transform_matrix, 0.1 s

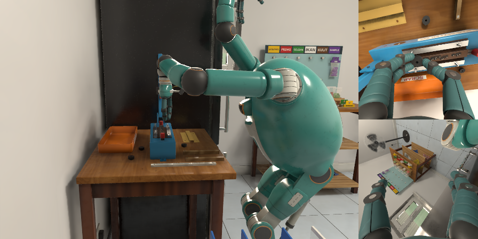R 119 -244 624, -49 -50 -71, 70 26 -66, 126, tips 0 -75 146, 12 74 147, -12 74 147. L 521 66 129, 0 0 -100, 7 100 0, 15, tips 0 16 145, 12 -15 146, -12 -16 146. Base. Camera 386 1253 381, 6 -97 -21, -100 -7 1
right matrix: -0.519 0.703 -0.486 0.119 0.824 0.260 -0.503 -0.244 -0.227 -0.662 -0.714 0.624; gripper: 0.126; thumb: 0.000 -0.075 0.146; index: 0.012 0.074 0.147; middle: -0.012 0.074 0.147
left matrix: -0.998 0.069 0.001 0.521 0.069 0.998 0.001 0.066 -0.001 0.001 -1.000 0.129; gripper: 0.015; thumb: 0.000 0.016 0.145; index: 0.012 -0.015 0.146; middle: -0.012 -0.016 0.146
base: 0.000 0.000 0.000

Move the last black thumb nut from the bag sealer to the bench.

right matrix: -0.519 0.703 -0.486 0.119 0.824 0.260 -0.503 -0.243 -0.228 -0.662 -0.714 0.624
left matrix: -0.934 0.357 -0.003 0.540 0.357 0.934 0.001 0.114 0.003 0.000 -1.000 0.136; gripper: 0.000; thumb: 0.000 0.002 0.139; index: 0.012 -0.006 0.142; middle: -0.012 -0.006 0.142
